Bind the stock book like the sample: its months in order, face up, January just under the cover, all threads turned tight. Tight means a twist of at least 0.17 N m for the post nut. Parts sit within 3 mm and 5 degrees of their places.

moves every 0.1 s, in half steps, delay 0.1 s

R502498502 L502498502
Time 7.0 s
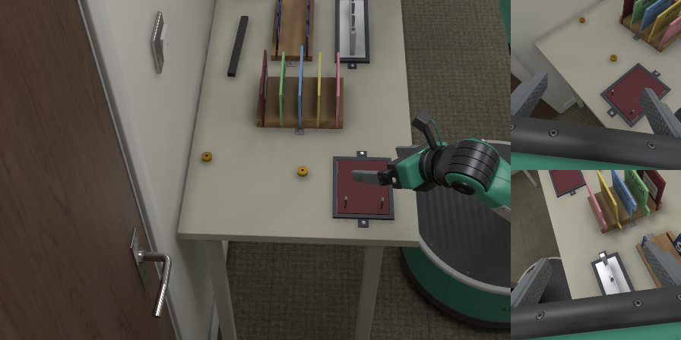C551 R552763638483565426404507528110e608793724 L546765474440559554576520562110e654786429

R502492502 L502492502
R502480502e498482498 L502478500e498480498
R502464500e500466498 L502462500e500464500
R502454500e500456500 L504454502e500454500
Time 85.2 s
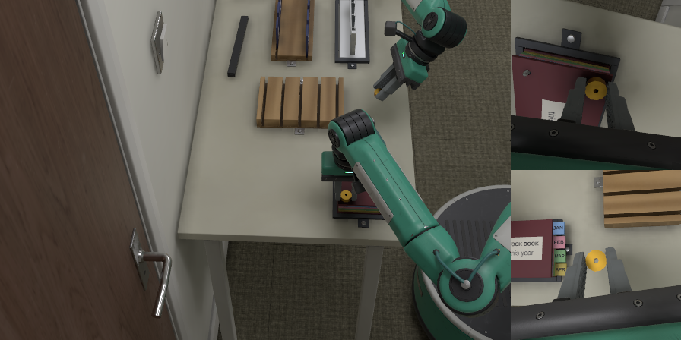C551 R557799554443582496493500600023e573763646 L536822496500600500401500514023e583784418

L502500500498610502491
L502500500500610502500
L502500500500610500500
L502500502500610500500
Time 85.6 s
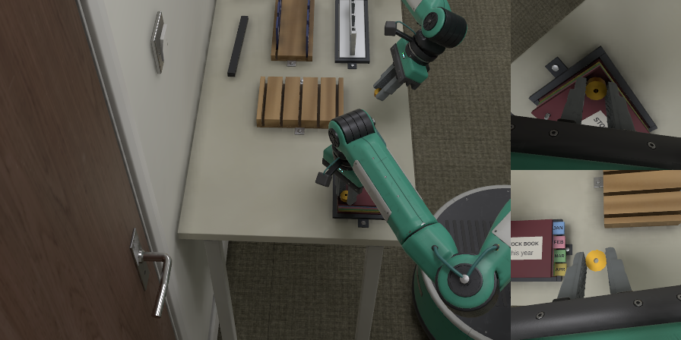C551 R557799554443582496493500600023e573763646 L536822496500600500444500583023e581779415

L502500502500610500500
L502500502498610500500
L502500502498610502500
L502502502500608502500
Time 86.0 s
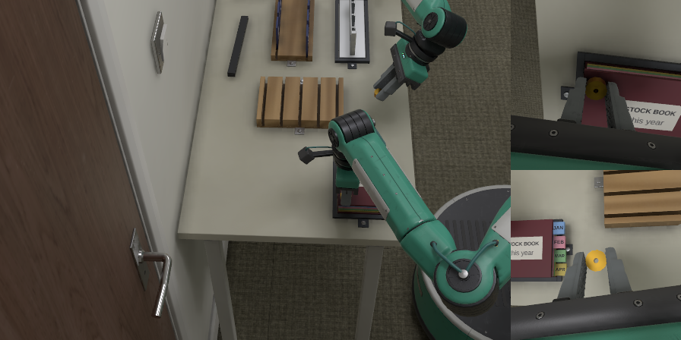C551 R557799553443582496493500600023e573763646 L536822496500600500523500597023e580774414

L502502502500610500500
L502502502500610500500
L502502502498610500500e492476496
L502502502498610500500
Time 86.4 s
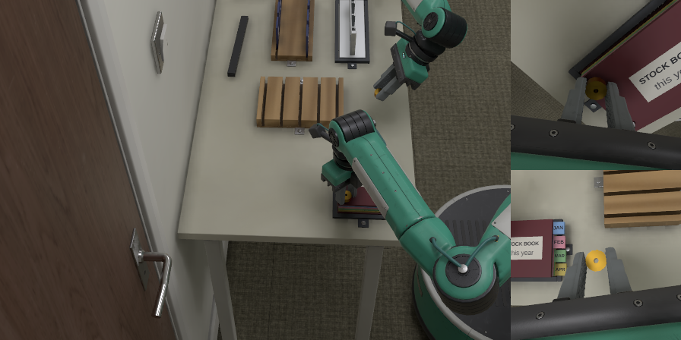C551 R557799554443582496493500600023e573763646 L536822495500600500591500541023e578768413

L502502504500610500500
L502500504500610500500
L502500504500610500500
L502502504500610500500
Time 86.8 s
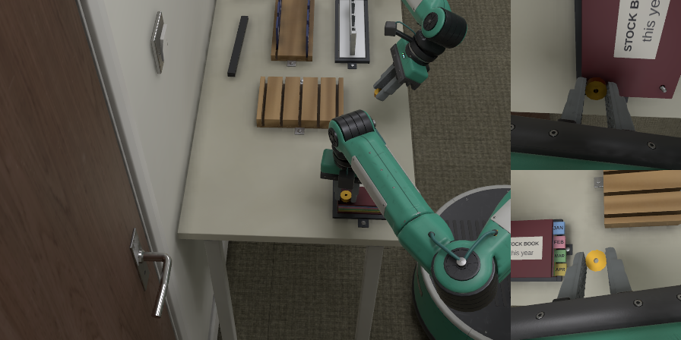C551 R557799553443582496493500600023e573763646 L536822495500600500595500470023e577765412

L504502504500610502500
L504502504500610502500
L504502504498610500500
L502500504498610500500
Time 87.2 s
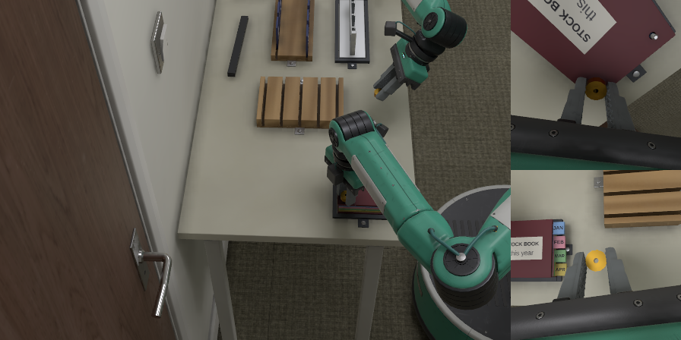C551 R557799554443582496493500600023e573763646 L536822496500600500543500410023e577762412

L502500502500610500500
L502500502500610500500
L502500502500610500500
L502500502498602500500
